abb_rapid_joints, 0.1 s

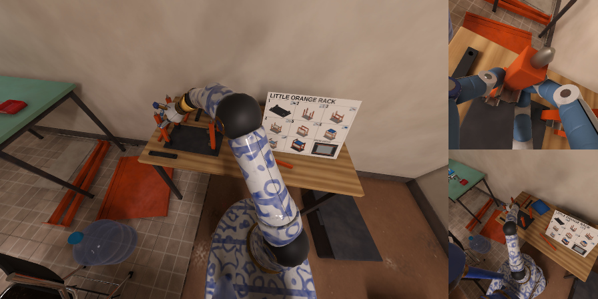R joints -37 39 -4 82 68 41 -5, 533 492 935, 12 77 -63, 99 -15 0, 9, tips 0 -28 145, 5 1 146, -4 1 146. Torso joints 431. Base. Camera 12 155 1446, 58 4 -81, 7 -100 0
MoveAbsJ [-36.8,39.1,-4.4,82.4,68.2,40.8,-5.0], vmax, fine, tool0;
g_MoveTo 9.3;
Set_thumb [0.0,-28.3,145.0];
Set_index [5.3,1.2,146.2];
Set_middle [-4.1,1.3,146.1];
Set_torso [431.1];
Set_base [0.0,0.0,0.0];

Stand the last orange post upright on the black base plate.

MoveAbsJ [-36.9,39.3,-4.4,82.3,68.1,40.7,-5.0], vmax, fine, tool0;
g_MoveTo 21.4;
Set_thumb [0.0,-39.3,146.0];
Set_index [0.3,0.2,141.2];
Set_middle [0.9,-0.7,141.1];
Set_base [0.1,0.1,0.0];
